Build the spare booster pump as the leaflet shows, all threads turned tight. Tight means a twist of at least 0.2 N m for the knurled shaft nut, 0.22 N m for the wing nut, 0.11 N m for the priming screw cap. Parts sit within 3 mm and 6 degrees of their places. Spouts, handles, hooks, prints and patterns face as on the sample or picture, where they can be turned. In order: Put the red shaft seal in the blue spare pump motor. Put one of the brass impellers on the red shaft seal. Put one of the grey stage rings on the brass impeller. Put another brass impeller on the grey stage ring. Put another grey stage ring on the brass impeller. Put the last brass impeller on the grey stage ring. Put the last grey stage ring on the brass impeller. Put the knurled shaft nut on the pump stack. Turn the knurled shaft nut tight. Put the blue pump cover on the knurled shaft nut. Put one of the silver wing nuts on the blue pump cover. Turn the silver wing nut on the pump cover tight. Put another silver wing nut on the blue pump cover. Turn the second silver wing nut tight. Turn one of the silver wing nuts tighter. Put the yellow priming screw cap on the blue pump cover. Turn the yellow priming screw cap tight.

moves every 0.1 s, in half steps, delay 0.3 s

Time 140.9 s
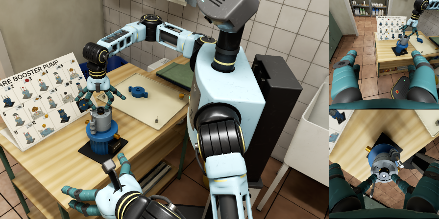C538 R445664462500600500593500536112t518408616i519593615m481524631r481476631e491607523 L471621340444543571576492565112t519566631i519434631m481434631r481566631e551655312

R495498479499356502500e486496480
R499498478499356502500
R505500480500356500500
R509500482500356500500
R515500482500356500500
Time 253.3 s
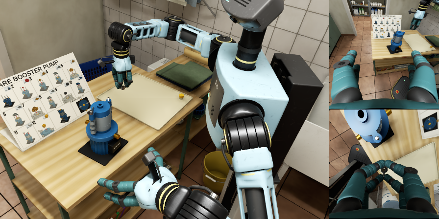C538 R462651478500600501435500576000t519496630i519508631m481505630r481493630e513610534 L488621346444543571575492565112t519566631i519434631m481434631r481566631e568655318

R481502487499462502500
R493500495
Rt499520488i500467477m500470477r500531478
Rt499518490i500471481m500473481r500527482
hold
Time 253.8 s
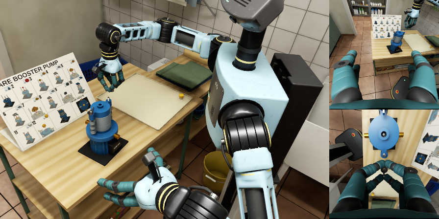C538 R455651474500600501412500548000t519496630i519508631m481505630r481493630e508610528 L488621346444543571576492565112t519566631i519434631m481434631r481566631e568655318

Rt500518490
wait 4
R503500503
hold
hold
hold
R497504490
R491512478
R487516472
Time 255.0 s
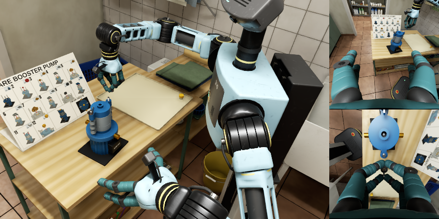C538 R456651474499600500412499548000t519496631i519508631m481506630r481492630e508610528 L488621346444543571576492565112t519566631i519434631m481434631r481566631e568655318

R488518474
R495518485
R499516496
R502514501
R502514501
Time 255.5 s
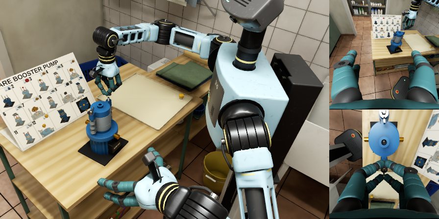C538 R453654469500600501412500548000t519496631i519508631m481506630r481492630e505611524 L488621345444543571576492565112t519566631i519434631m481434631r481566631e568655318

R502518501t499520488i501467478m501469477r501531478
R501516503t499523486i501464474m501466473r501534474
R503508503
hold
Rt500525483i501462470m501464469r501537470
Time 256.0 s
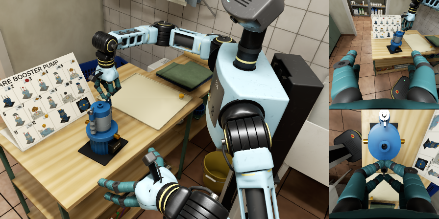C538 R453657469500600501412499548000t519496630i519508631m481506630r481493630e505613524 L488621345444543571576492565112t519566631i519434631m481434631r481566631e568655318

Rt500525484
hold
R503502503500508500500t499524484
R502502505500548500500
R502502505500594500500
R502500505500628500500
R502500505500640500500
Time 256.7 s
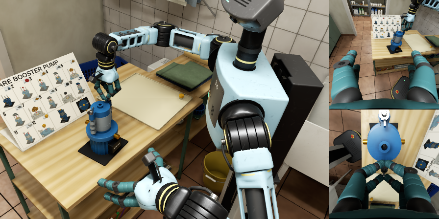C538 R453658469499600500414499551000t519496630i519508631m481505630r481493630e505613524 L488621345444543571576492565112t519566631i519434631m481434631r481566631e568655318

R502500507500644500500
R504502508500644500500
R504500506500644500500
R504500506498644499500
R504500506498644499500
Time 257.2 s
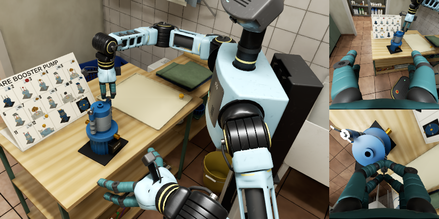C538 R452658469499600501493499600000t519496630i519508630m481505630r481493630e505614524 L488621345444543571576492565112t519566631i519434631m481434631r481566631e568655318

R506500506500642500500e500496500
R507500505500642500500e500496500
R507500505499644502500
R507500505499644502500
R507500505497636501500
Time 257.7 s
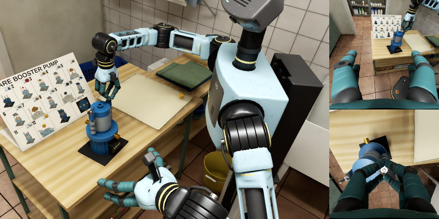C538 R453658470500600501585500553000t519496630i519508630m481505630r481492630e505614524 L488621345444543571576492565112t519566631i519434631m481434631r481566631e568655318

R505500504498594499500
R505500504500550500500
hold
hold
hold
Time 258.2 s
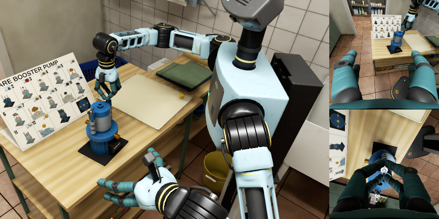C538 R453658470499600501593501463000t519496630i519507630m481505630r481493630e505615525 L488621345444543571576492565112t519566631i519434631m481434631r481566631e568655318

Rt499508496i501478487m500481489r501522486
Rt499491502i500507499m500504502r500493499
Rt500488502m500505503
Rt500488501m500506503r500493498
Rt500498500i500508500m500504502r500493499
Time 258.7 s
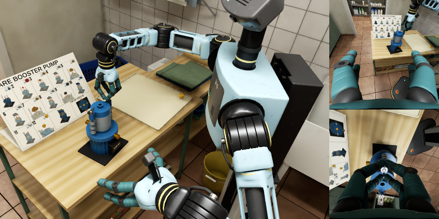C538 R453658470499600501591501459000t518493631i519508630m481506630r481491630e505615524 L488621345444543571576492565112t519566631i519434631m481434631r481566631e568655318

Rt500505499i500510501m500499499r500490501
Rt500508499r500493502
Ri500505501
Ri500502501
Rr500499501
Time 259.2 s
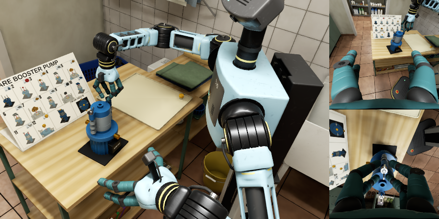C538 R453658470499600501591501459016t518489631i519520630m481509632r481479629e506615525 L488621346444543571576492565112t519566631i519434631m481434631r481566631e568655318

Rt500501500
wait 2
R503494499500450500500
R501490498500400500500
R501486498501366498500
R500484500501358498500
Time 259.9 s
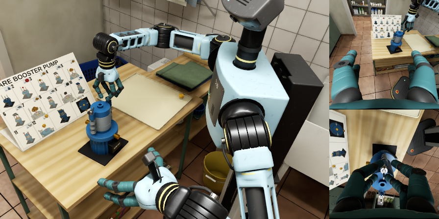C538 R453658470499600501594501466014t518492631i519523631m481509632r481477631e505615525 L488621346444543571576492565112t519566631i519434631m481434631r481566631e568655318

R502480501501354498500
R504478501500354500500
R504484501500354500500
R504492501500356500500
R502498501501354498500
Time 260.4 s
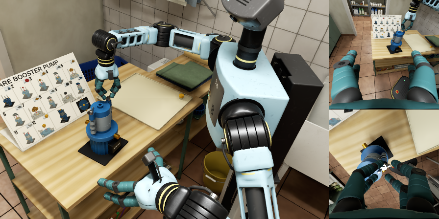C538 R453654469500600501575499566014t518492631i519523631m481509632r481477631e505613524 L488621346444543571576492565112t519566631i519434631m481434631r481566631e568655318

R502498501501354498500
R502498501500354500500
R501498503498354499500
R503500503500354500500
R503502503501356498500
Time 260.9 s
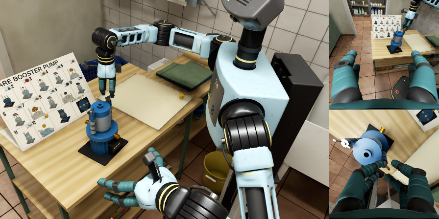C538 R453653469500600501473499596014t518492631i519523631m481509632r481477631e505612524 L488621346444543571576492565112t519566631i519434631m481434631r481566631e568655318

R502510501501356498500
R502516501501372498500
R502522501500454500500
R503522503499548502500
R503516503499614502500
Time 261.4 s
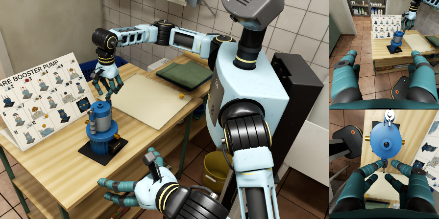C538 R453655469500600501402500521014t518492631i519523631m481509632r481477631e505612524 L488621346444543571576492565112t519566631i519434631m481434631r481566631e568655318

R501506503499638502500
R502500501499644502500m500499499
R502500501499646502500t501501500
R502500501497646501500t501502499m500497498
R501500503497646501500t501503499e500500500
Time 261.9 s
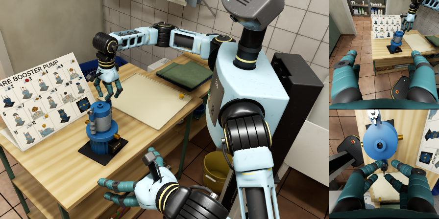C538 R453658469500600501437499578015t518491631i519523631m481509632r481477631e505614524 L488621346444543571576492565112t519566631i519434631m481434631r481566631e568655318

R501500503500646500500t501504498m500496498
R501500503500646500500t500504498m500497499
R501500503500646500500t499504498m500498500
R501500503499646502500m500500501
R503498503499644502500t498502500m500502502
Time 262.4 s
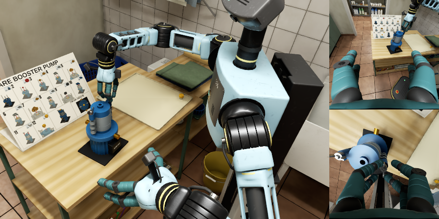C538 R453658469500600501543500590014t519492631i519523631m481506630r481477631e505615524 L488621345444543571576492565112t519566631i519434631m481434631r481566631e568655318

R503498503499644502500t499501501m500503503
R504498501500646500500t499500501m500503502
R504500501500630500500t501500501m500501500
R504498501500546500500t502500500m500499499
R504494501500452500500t503501498m500498498
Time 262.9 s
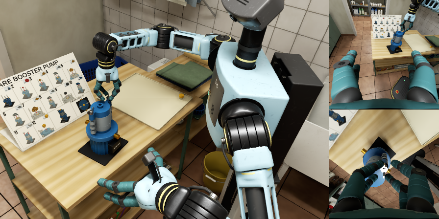C538 R453658469499600500600501501014t517492632i519523631m481509633r481477631e505616524 L488621346444543571576492565112t519566631i519434631m481434631r481566631e568655318

R504488501500386500500t503502497
R502484501500362500500t501501498
R502480501501356498500t499500500
R502478501501354498500t498499501
R501484503500354500500
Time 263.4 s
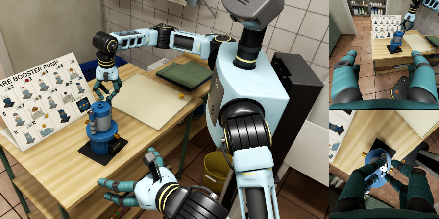C538 R453656469499600501596500527014t521493630i519523631m481508631r481477631e505615524 L488621346444543571576492565112t519566631i519434631m481434631r481566631e568655318

R503490503500354500500
R503498503500356500500
R504498501500356500500
R502500501500354500500
R502498501500354500500
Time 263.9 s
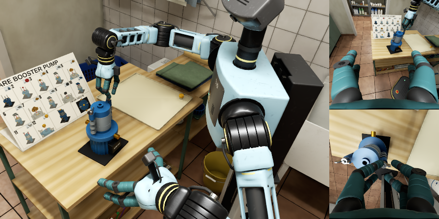C538 R453653469500600501517499598015t519492631i519523631m481508631r481477631e505613524 L488621346444543571576492565112t519566631i519434631m481434631r481566631e568655318

R502498501500354500500
R501500503500354500500
R501510503501354498500
R501516503501364498500
R502516501500404500500
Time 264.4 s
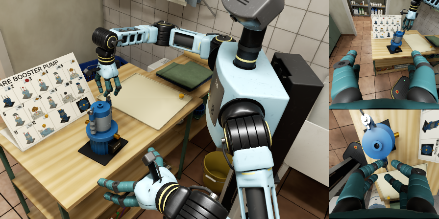C538 R453653469499600500419499559015t519492631i519523631m481508631r481477631e505612524 L488621346444543571576492565112t519566631i519434631m481434631r481566631e568655318

hold
R504502501500484500500
hold
hold
R501506503500550500500
